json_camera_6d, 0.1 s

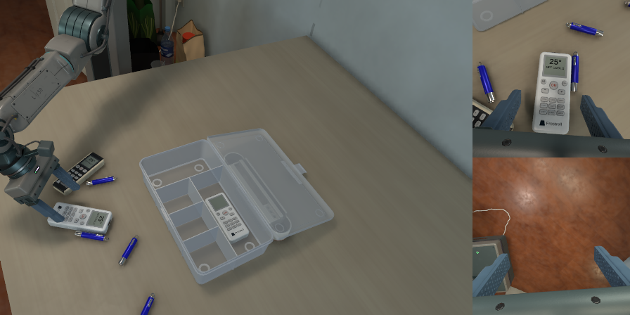R -1309 -485 830, -14 65 74, -96 -28 6, 110. L -384 98 847, 42 64 64, -11 74 -67, 77. Camera 1566, 14 -65 -74
{"right": {"position": [-1.309, -0.485, 0.830], "rotation": [-0.246, 0.706, -0.665, -0.959, -0.275, 0.063], "gripper": 0.110}, "left": {"position": [-0.384, 0.098, 0.847], "rotation": [0.898, -0.211, -0.386, -0.114, 0.737, -0.666], "gripper": 0.077}}

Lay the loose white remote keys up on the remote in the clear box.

{"right": {"position": [-1.309, -0.485, 0.830], "rotation": [-0.246, 0.705, -0.665, -0.959, -0.276, 0.063], "gripper": 0.110}, "left": {"position": [-0.388, 0.123, 0.869], "rotation": [0.899, -0.210, -0.385, -0.114, 0.736, -0.668], "gripper": 0.077}}
